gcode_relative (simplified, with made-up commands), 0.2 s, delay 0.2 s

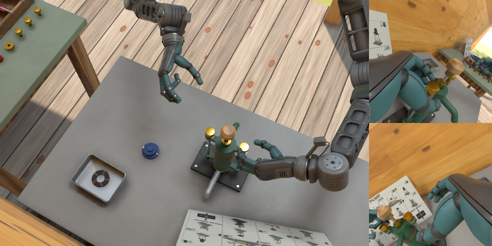R 475 -62 274, 42 79 -45, 88 -47 1, 70, tips 15 4 124, 24 89 125, 6 90 125, -10 40 66. L 572 154 233, -54 -70 -47, -79 61 -2, 40, tips 15 -20 124, 24 -75 125, 6 -75 125, -10 -40 66. Base. Camera 984 139 1174, -41 -17 -90, -34 94 -3

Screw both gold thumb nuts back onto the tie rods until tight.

T1 G91 G1 X0.0 Y0.0 Z0.0 A0.0 B0.0 C0.0 S70.3
T2 G91 G1 X7.9 Y17.0 Z10.8 A0.0 B0.3 C-0.5 S70.7
T2 M100 (index) 0.1 1.8 0.3
T2 M100 (middle) -0.6 1.2 0.2
